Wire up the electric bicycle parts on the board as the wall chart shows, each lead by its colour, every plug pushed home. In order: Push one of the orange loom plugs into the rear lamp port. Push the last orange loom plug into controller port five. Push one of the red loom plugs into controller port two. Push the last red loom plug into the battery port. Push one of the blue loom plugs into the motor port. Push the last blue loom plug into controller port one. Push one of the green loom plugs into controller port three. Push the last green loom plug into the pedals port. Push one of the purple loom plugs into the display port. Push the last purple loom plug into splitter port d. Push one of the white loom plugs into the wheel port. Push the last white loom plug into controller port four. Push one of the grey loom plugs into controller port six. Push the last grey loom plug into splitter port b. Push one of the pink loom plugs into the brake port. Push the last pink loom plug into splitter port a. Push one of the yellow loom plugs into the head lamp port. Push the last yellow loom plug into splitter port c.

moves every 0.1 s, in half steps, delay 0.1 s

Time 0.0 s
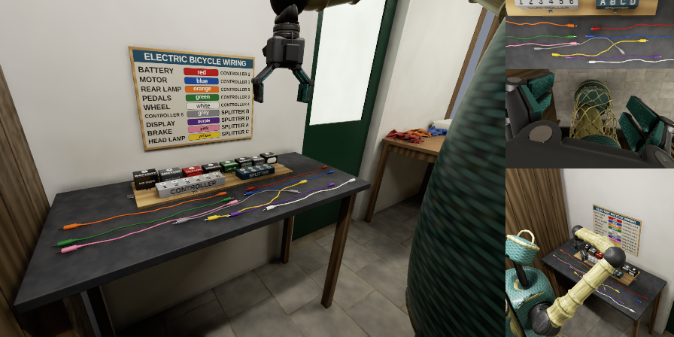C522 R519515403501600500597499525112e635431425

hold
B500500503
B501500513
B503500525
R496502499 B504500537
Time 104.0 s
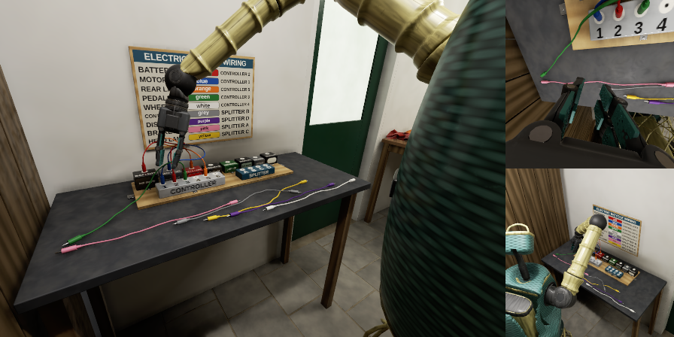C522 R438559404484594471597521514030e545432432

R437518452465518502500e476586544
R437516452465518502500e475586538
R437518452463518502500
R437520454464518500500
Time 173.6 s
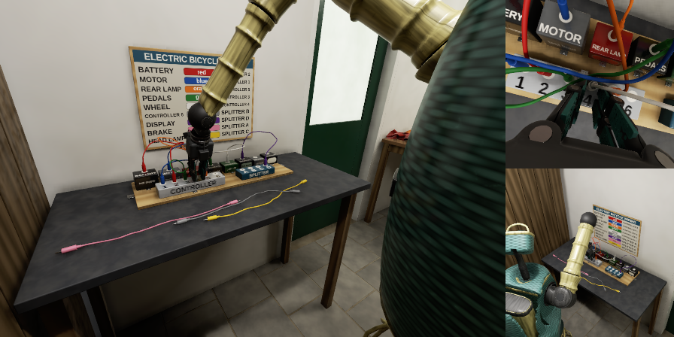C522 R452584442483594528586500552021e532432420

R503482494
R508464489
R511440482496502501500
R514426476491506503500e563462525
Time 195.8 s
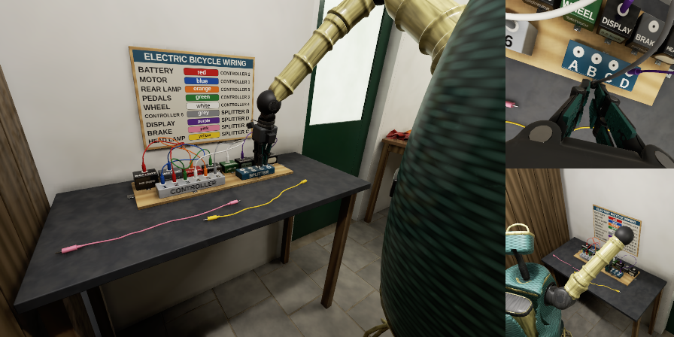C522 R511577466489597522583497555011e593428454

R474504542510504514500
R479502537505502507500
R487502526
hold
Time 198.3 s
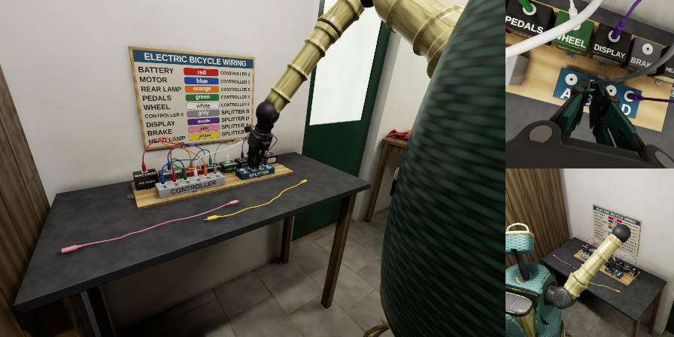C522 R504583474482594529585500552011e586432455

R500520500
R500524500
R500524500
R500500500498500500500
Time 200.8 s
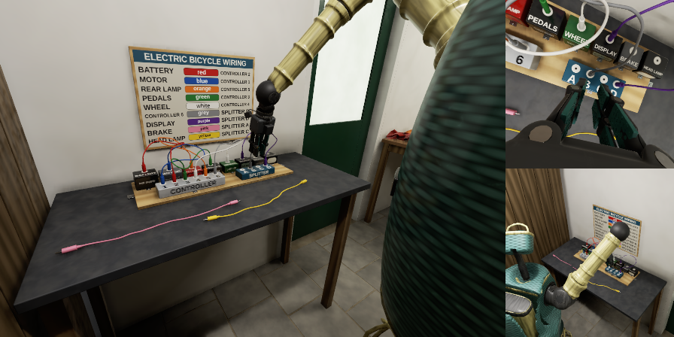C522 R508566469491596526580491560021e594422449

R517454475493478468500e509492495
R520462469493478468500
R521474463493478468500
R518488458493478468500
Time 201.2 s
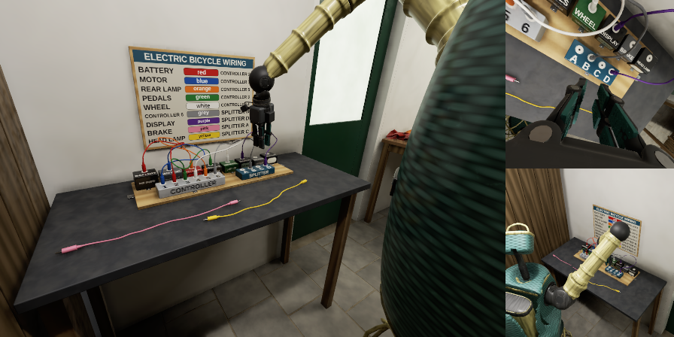C522 R512557463509597521565478573021e597420448

R510500455493478468508
R500508453493478468500e439508491
R490512455493478468500e426514491
R479514458493478468500e417518487
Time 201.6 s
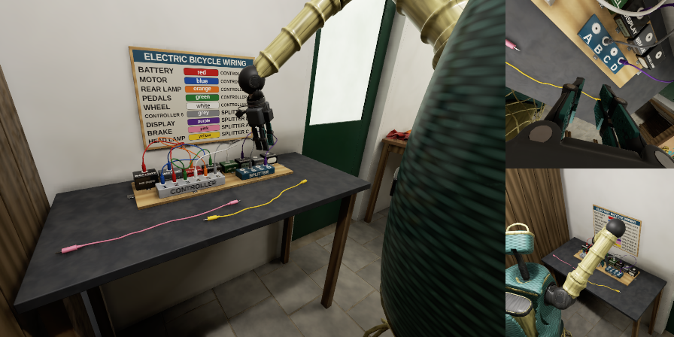C522 R513557453530594519544469584029e583420445

R475514459493478468500e411522484
R472516461493478470500
R470516462493478470500
R468516462493478468500
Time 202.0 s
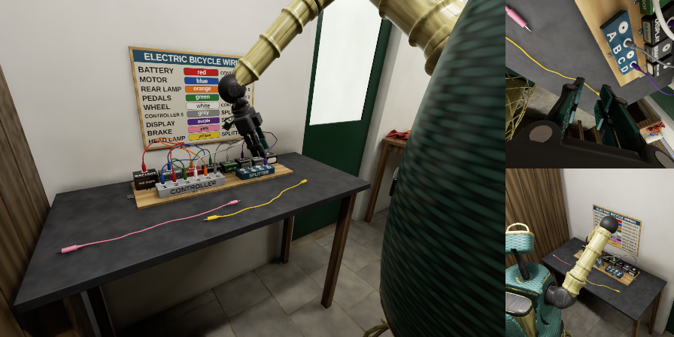C522 R508560445545587521524466591029e569424442

R468516462493478470500e413536476
R468518462493478470500e419540477
R468518464493478470500e417540473
R468518464493478470500e417540467
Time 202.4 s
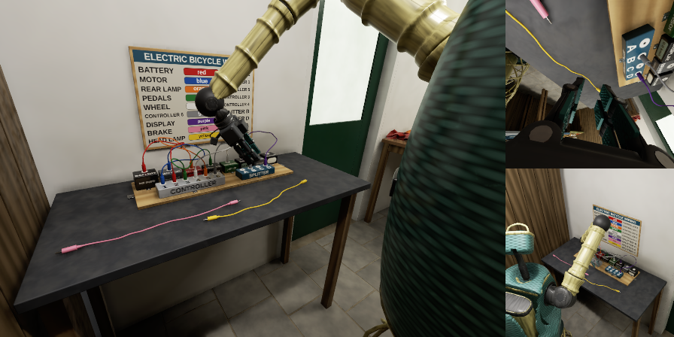C522 R500564437562575526499468595029e546433435

R466520461493478470500e419542465
R468522462495478471500e421548464
R468522464495478471500e425550462
R469524466493478470500
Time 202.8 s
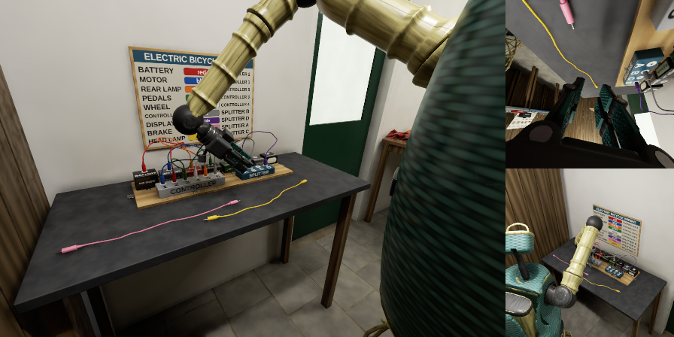C522 R494568429571563532480475595029e533440430

R469528466493478470500
R471532468495478471500
R473536471495478471500
R474542473493478470500e432556439
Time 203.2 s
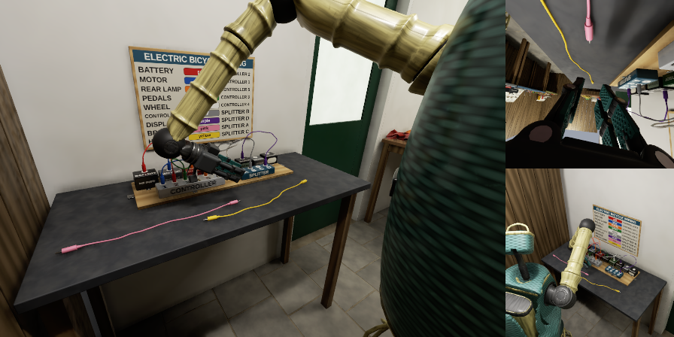C522 R487574422577548541460486591029e518452421

R480548478493478472500e435550432
R485552483496482477500e448556450
R492548490499488486500
R498538498499494494500
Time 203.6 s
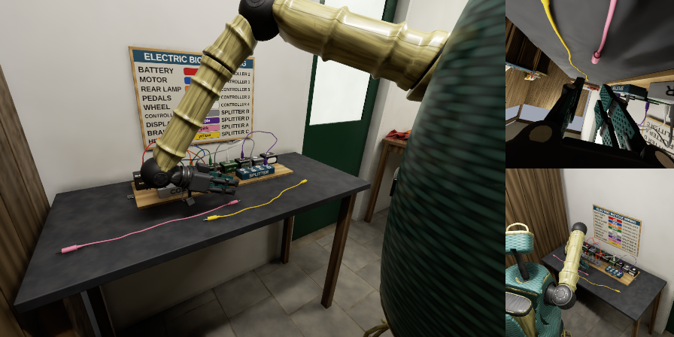C522 R483585418579534551446500584029e503467408

R502522502
hold
hold
hold
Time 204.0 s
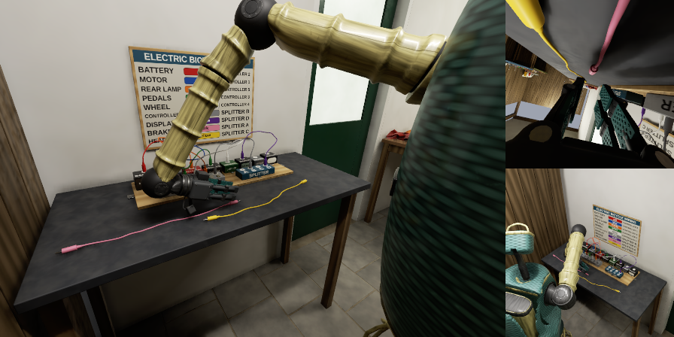C522 R483588418579534552445500584029e502469407

R500500500
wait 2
R505512495500500500489
R507522493498500500500
R505526495
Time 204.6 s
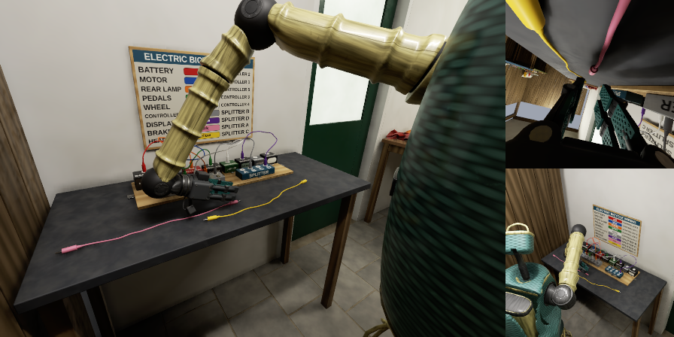C522 R483589418579534552445500584029e502469407

R500520498
R500516498
R500510498e499512506
R502506500
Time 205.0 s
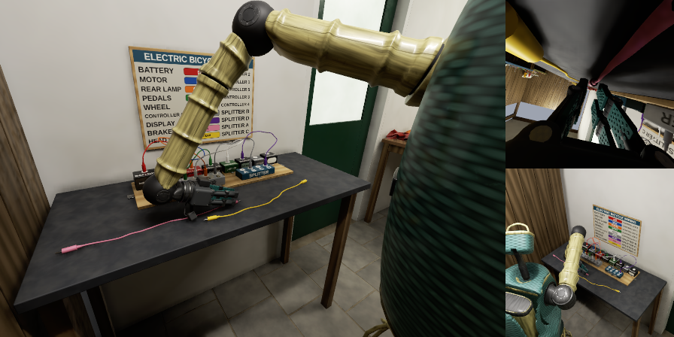C522 R484594417579534551445501584018e501473407

R502504500
hold
R500502500500500500481
hold
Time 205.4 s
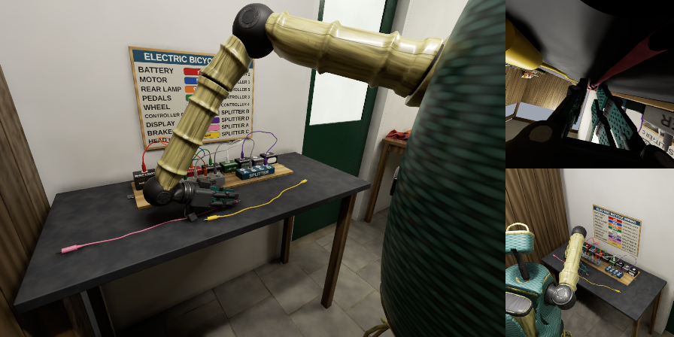C522 R484594417579534551445500584018e501474408

hold
hold
hold
hold
R502484498
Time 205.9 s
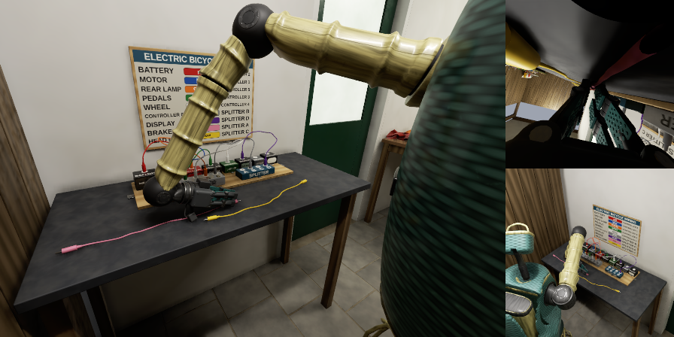C522 R484595417579534552445500584011e501474408

R504466501499502504500
R517442509500506512500
R533430520500512520500e556412540
R553436532499516528500e577404560
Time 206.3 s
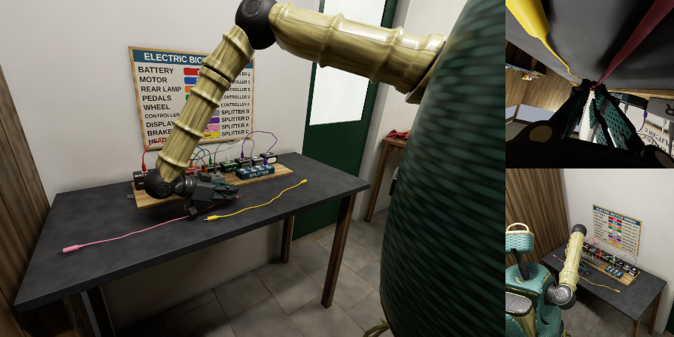C522 R485588418578537550446498584011e504466409

R566456540498520532500e589410569
R574472544498520534500e594420567
R576480542498520534500e600428567
R576484542498520534500e604434565
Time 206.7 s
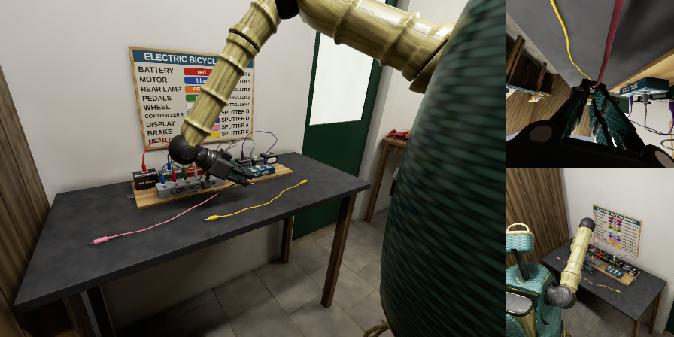C522 R499578426573555541459488590011e522447422

R578488542498520534500e610442564
R578492542498518534500e615446561
R578492542498518534500e620452556
R575492544500520535500e629456551
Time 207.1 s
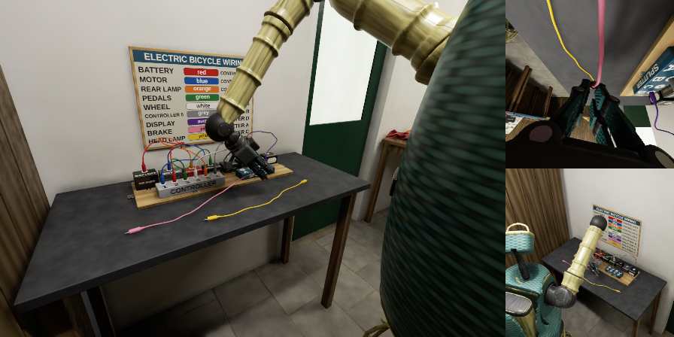C522 R516576435562573530476480595011e545434436

R575494544500520535500e634464548
R574494550500518535500e640470545
R572494553498518532500e645478542
R569496557498518532500e652488537
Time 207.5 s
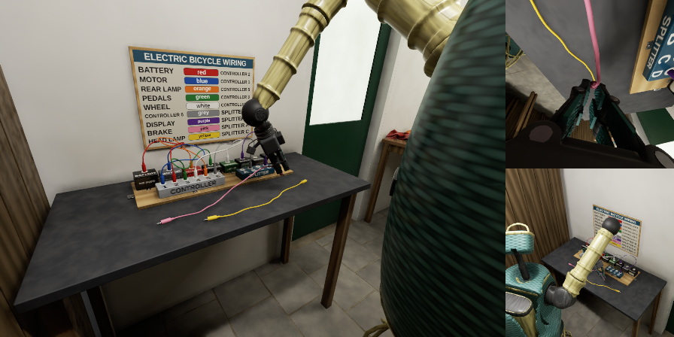C522 R532575445544587523495477597011e574426446

R564498560500518535500e653496531
R559498565500518535500e654504525
R553498568500518533500e651514521
R544500573500518533500e645526516
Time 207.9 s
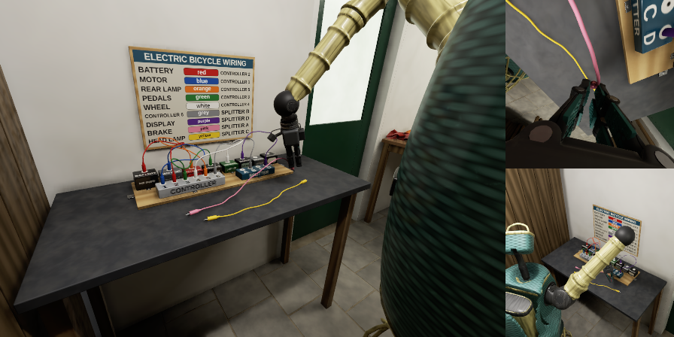C522 R546574458523596517514480597011e608425453

R535500575500518533500e636534510
R521502577500520533500e620540509
R507504576500520535500e604546510
R487506571500518535500e579550512
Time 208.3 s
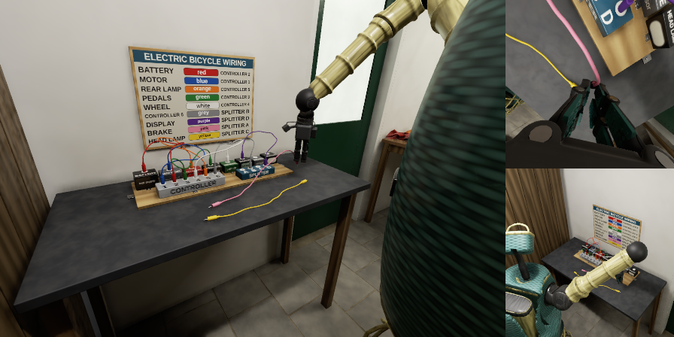C522 R554575474501599514532487594011e637433456

R468504563502518533500e556552516
R445504557503518531500e527550521
R427504554501516529500e497544526
R413504554500510520500e460534529
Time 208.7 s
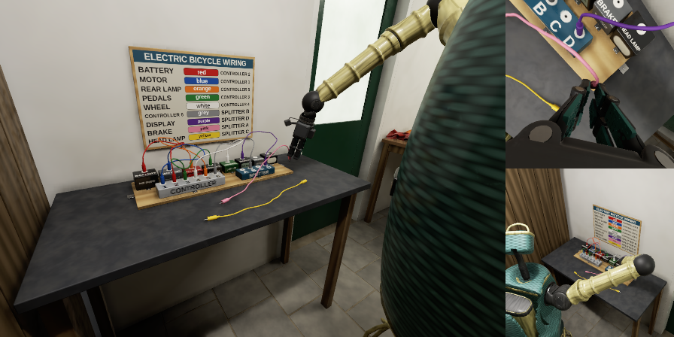C522 R548576488479597515547496588011e650444460

R405502556e430522530
R403500554e414516529
R405498552e414516525
R419498544e424514519
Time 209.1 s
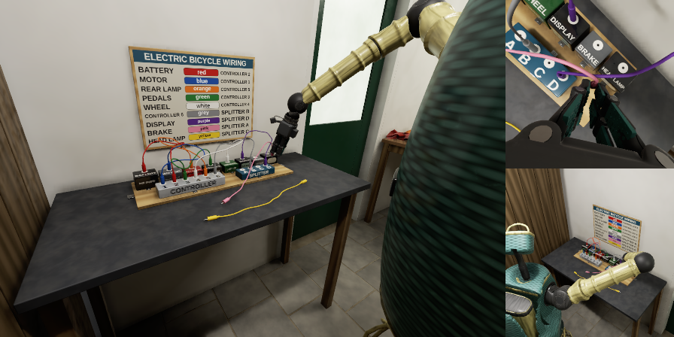C522 R529578501472595516551500586011e638450466

R435498535e439514513
R451498524
R467498512
R483498505
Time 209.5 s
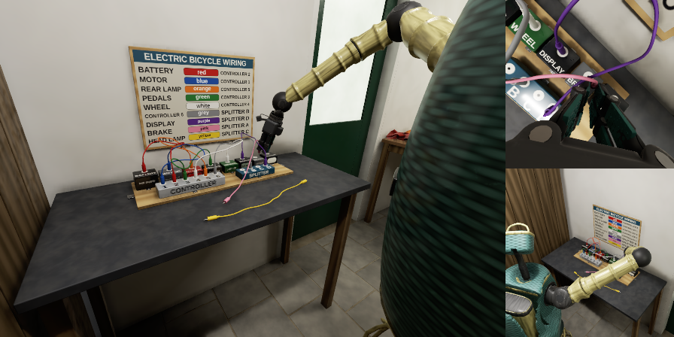C522 R514578509471594516551500586011e623453470

hold
R498498498
hold
hold
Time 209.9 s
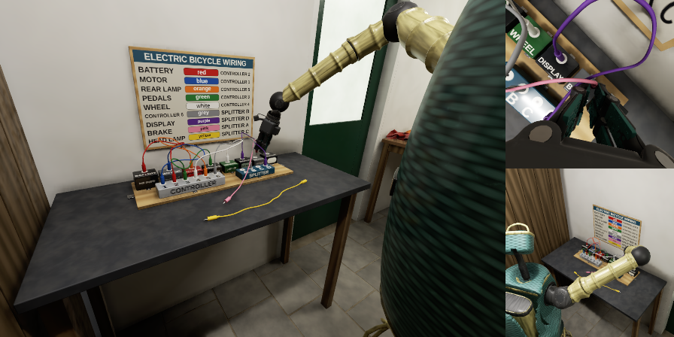C522 R513578510471594517550500586011e622453470

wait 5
R500498500
hold
hold
hold
R498500498
R497502495500502502500
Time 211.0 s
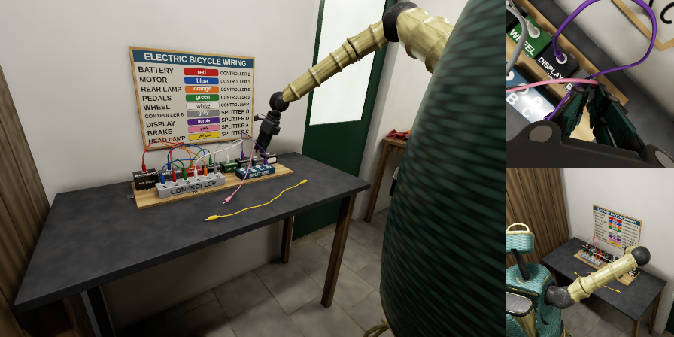C522 R513577510471594517551500586011e622453470

R495506493499502504500
R495506493501500504500
R495508495501500504500
R497508495500500502500
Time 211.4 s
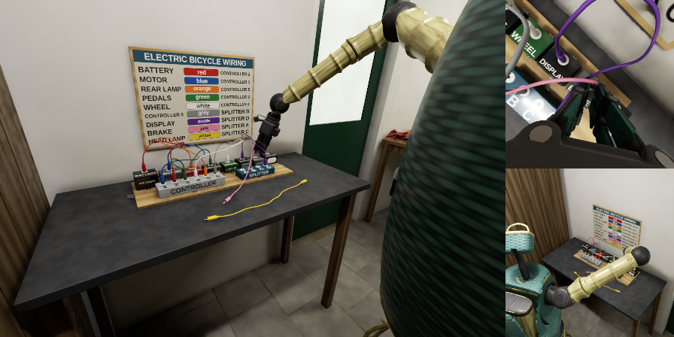C522 R512579509469593517551501586011e622453470

R500510498
R500512500
R500512498
R500512498
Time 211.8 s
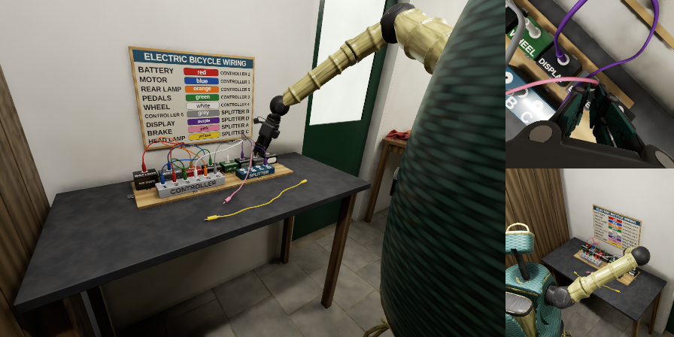C522 R512581508468593517551502586011e621454471

R500514500e495508503
R500516500e495510505
R500516500e495508503
R502518500
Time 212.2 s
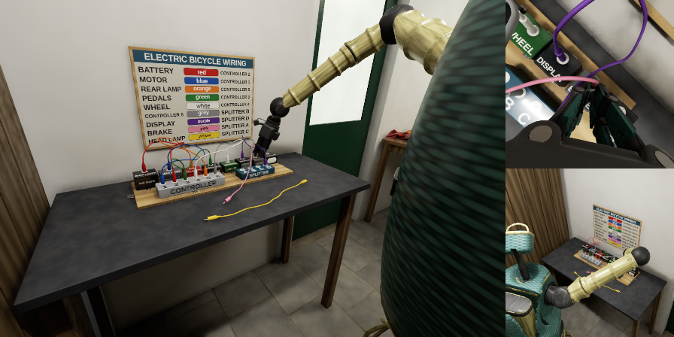C522 R512583508468593517551502586011e620455471

R500522500
R500524500
R500524500
R500502500498500498500
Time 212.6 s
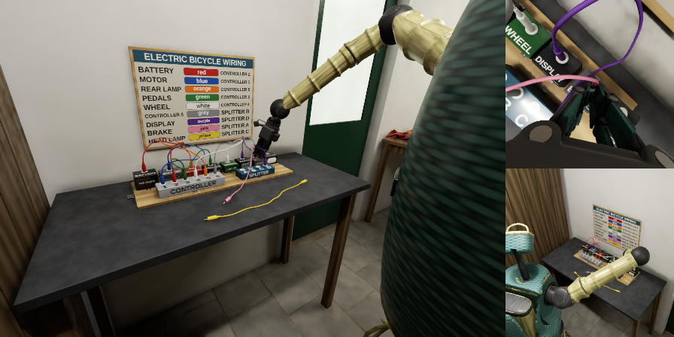C522 R512584508467593518551502586011e620455471

hold
hold
R500502500
hold
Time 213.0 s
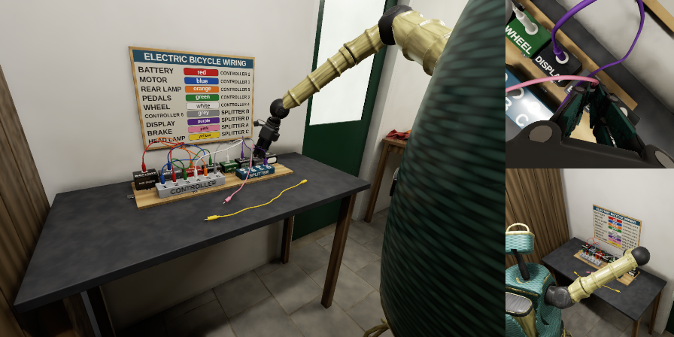C522 R512584508468593517551502586011e620455471

hold
R502500500
R502498498
R502496498
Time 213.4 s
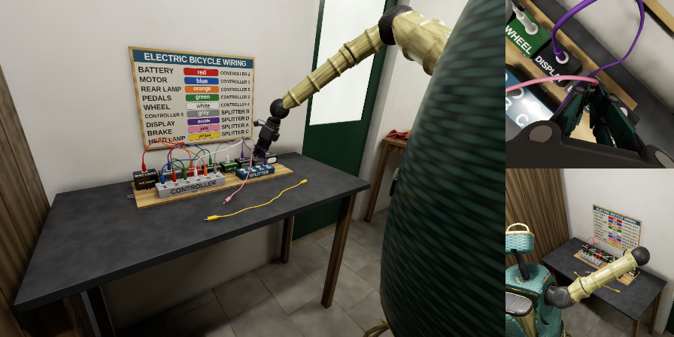C522 R512584508468593517551502586011e620455471

hold
R500496500500500498500
hold
hold
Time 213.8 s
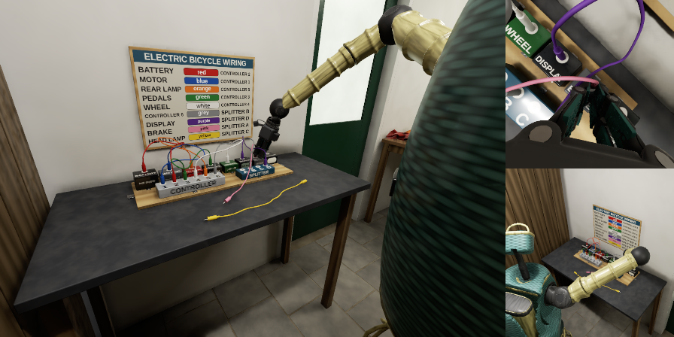C522 R512584508469594516551502586011e620455471

R500498500500502500510
hold
R502498498502500500500
R502498500
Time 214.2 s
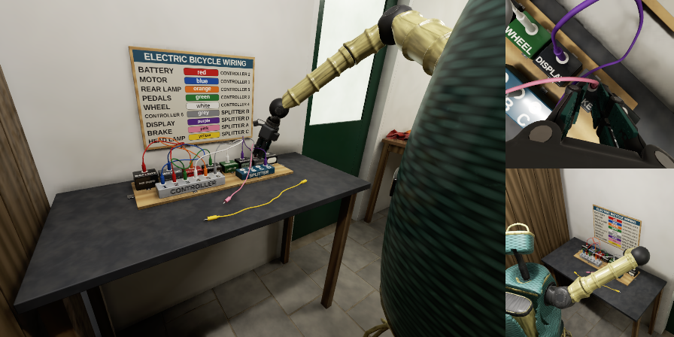C522 R512584508468594516551502586020e620455471

R502496498
R507484497
R512466492
R521436487496502497500e547482488
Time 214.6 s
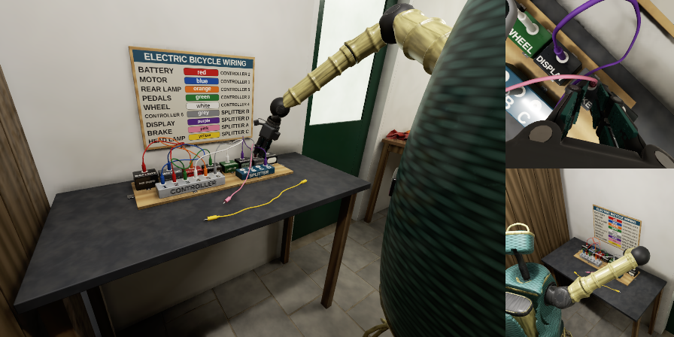C522 R513582508468593517551502586021e621454470

R526416482491506496500e564480485
R529406477483514495500e564482483
R529406473475518492500e556484484
R531412463472520489500e548486484
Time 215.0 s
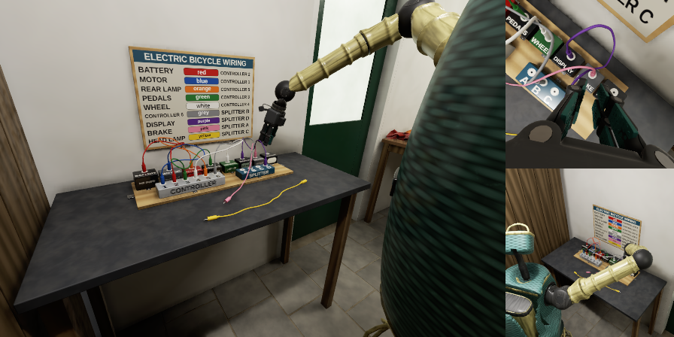C522 R518564504472595511557508582021e633449467

R535420453470522488500
R541438442467524490500
R542452434467522490500
R544470426468522488500e541500489
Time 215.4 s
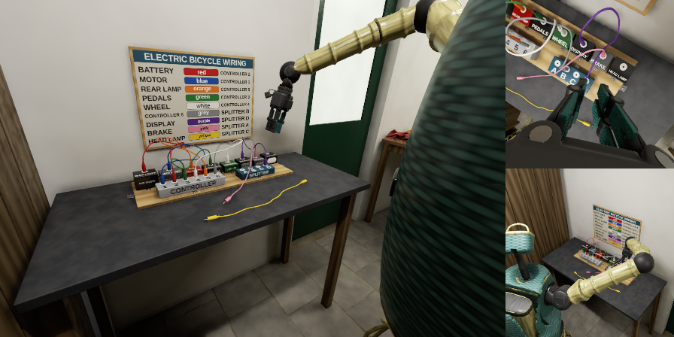C522 R527549494478597494571520568021e643446463

R541484420468522488509e538506493
R530498414468522488500e525506496
R514506411470522488500e508504499
R491514413469522490500
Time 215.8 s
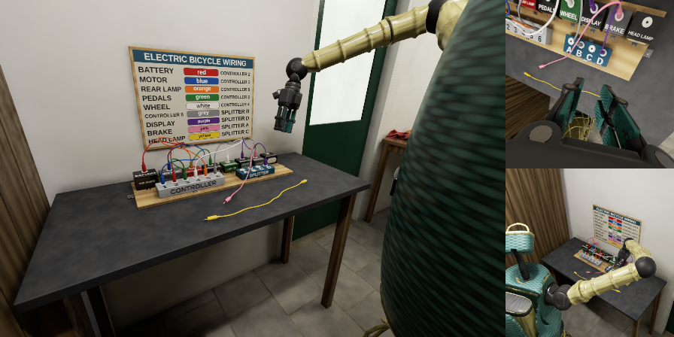C522 R534546477483595475582528550030e651447461

R474522416467522490500
R456526425467522490500
R445530433469522490500e435512523
R438532438469524490500e430520526
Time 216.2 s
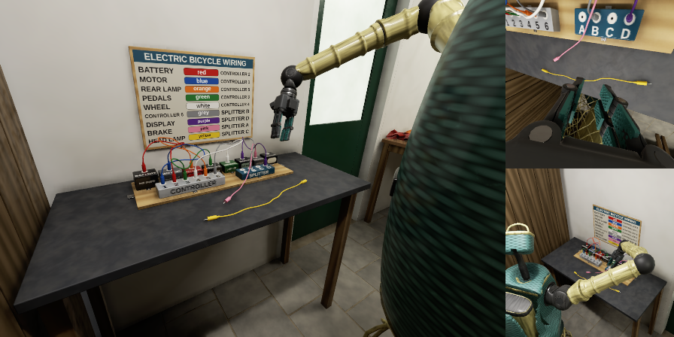C522 R527551461484589457591530529030e645447463

R435532442467524490500e430526526
R433532443469524492500e431528524
R433534445469524492500e435534523
R433534443469524492500e435538523
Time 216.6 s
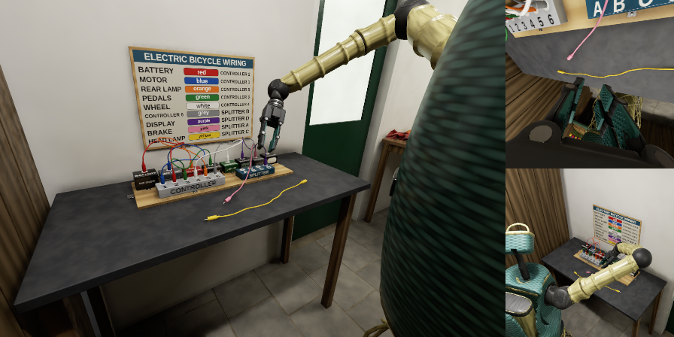C522 R514558448482579442596527506030e629451468

R434534446469524492500e439544522
R434534448469524492500e441548522
R434536448469524490500e444552520
R436540448469524490500
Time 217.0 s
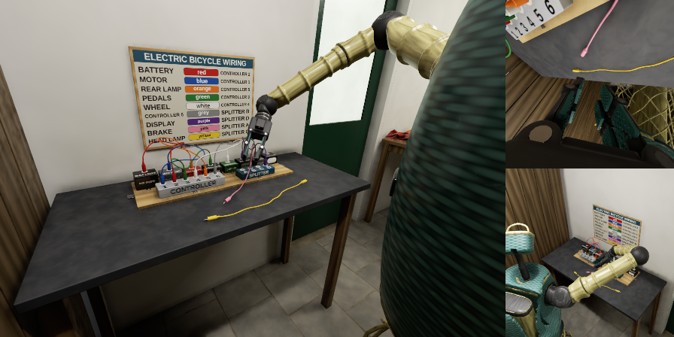C522 R498566436475564428597517482030e612461474

R438548450469524492500
R443556455471524493500
R452564463473524493500
R468568474477520494500
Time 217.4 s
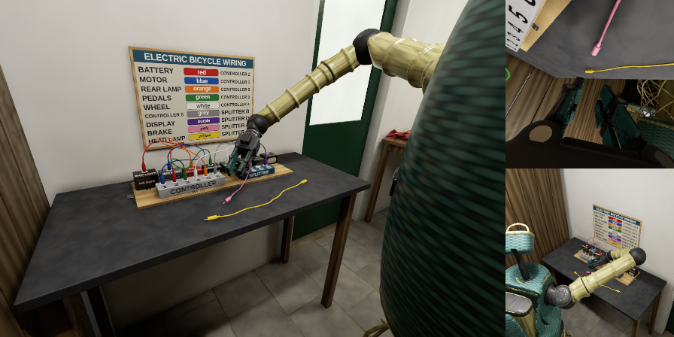C522 R487576427468552421594507466030e603471476

R482566487482514497500
R493550495490508498500e494552509
R496534497
R498516500
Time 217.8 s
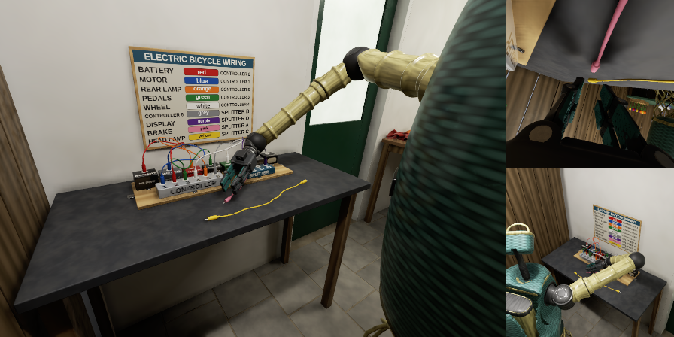C522 R483589424463544418591500458030e597486479

hold
R500500498
hold
hold
